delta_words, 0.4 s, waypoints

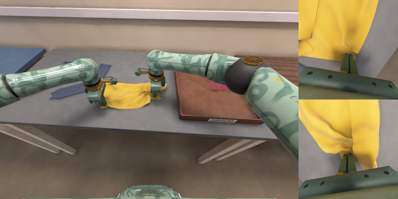R 30 472 405, 0 100 0, 2 0 100, 2. L -233 473 348, 1 100 0, 3 0 -100, 1. Base. Head 0 52. Camera 486, 0 79 62, 100 0 0

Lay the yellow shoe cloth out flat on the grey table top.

R right 5 up 55 near 9 tipnear 1 cw 1 open 1 L left 3 up 58 away 22 cw 2 close 1 B500500500 E501501
